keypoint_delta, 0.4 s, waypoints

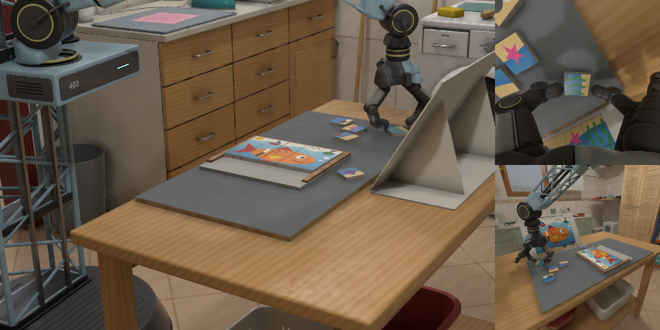R 368 635 1978, 3 100 1, 96 -3 27, 46, tips 0 -36 158, 30 124 157, 0 34 160, -30 125 157. Camera 667, -1 35 94, 100 3 0

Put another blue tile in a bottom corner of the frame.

R500510500496500499504500501t500500500i500500500m500500500r500500500
